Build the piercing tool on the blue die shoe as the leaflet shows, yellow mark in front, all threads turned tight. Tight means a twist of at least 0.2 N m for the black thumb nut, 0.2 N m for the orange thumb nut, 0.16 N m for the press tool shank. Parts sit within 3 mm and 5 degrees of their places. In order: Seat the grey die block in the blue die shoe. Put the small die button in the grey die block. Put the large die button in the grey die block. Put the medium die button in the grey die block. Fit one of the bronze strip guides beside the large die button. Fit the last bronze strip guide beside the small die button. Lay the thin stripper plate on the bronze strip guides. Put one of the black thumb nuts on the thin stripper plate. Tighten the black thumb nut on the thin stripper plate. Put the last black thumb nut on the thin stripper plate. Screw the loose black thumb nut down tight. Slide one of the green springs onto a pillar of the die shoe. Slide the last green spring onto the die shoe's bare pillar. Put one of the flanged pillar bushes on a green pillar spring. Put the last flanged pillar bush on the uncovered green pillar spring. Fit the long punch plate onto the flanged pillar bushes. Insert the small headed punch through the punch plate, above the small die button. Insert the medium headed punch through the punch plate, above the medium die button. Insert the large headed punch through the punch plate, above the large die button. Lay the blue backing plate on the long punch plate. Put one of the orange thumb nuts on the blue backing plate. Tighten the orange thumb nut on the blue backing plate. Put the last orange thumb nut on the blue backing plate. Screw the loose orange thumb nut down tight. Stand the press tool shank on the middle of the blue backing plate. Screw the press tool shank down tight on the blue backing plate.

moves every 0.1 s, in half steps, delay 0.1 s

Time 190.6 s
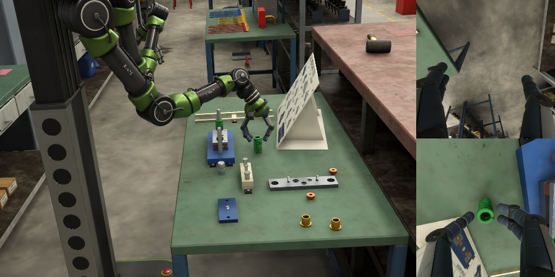C524 R534685668500600500404500527038t500472645i512527646m488527646e448632620 L419638802494599515409488540126t500575645i512426647m488426647e420641724

Rt500505500i500495500m500496500
Rt500505500i500495500m500496500
Rt500499500i500495500m500496500
Rt500498500i500495500m500496500
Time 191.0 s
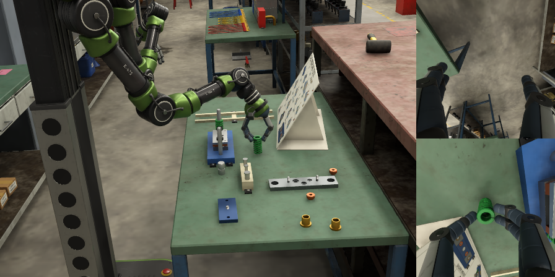C524 R534685668500600500404500527028t500477645i512521646m488523646e448632620 L419638802494599515409488540126t500575645i512426647m488426647e420641724

Ri500495500m500496500
Ri500499500m500496501
Ri500501500m500496501
Rm500499500
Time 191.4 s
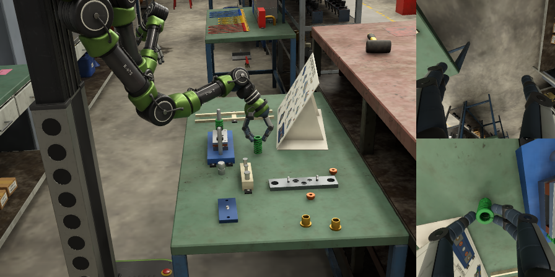C524 R534685668500600500404500527027t500475646i512518647m488519647e448632620 L419638802494599515409488540126t500575645i512426647m488426647e420641724

Rt500506498i500495498m500497498
Rt500511497i500491497m500493497
Rt500507498i500494498m500495498
Rt500507498i500493498m500494498
Rt500508498i500492498m500493498
Rt500509497m500492497
Rt500510497i500491497
hold
Rm500492497
R496486498t500511497i500491497
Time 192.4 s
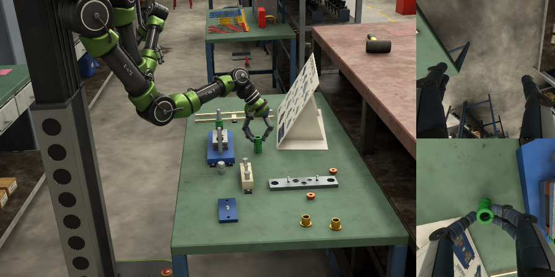C524 R534685668500600500404500527023t500477645i512517646m488517646e448632620 L419638802494599515409488540126t500575645i512426647m488426647e420641724

R492464496500498500500i500490497m500491497
R476438492500496500500
R450414487500492500500t500512496
R430394483500492500500t500513496i500489496m500490497
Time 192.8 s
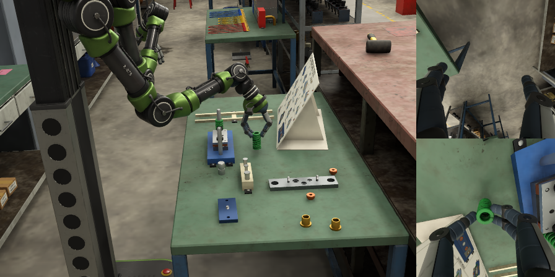C524 R533681668500600500403500526023t500477645i512517646m488517646e447633620 L419638802494599515409488540126t500575645i512426647m488426647e420641724

R420378479i500488496
R414372475502494502500
R408376469502492502500t500514495m500489496
R398398461502482502500
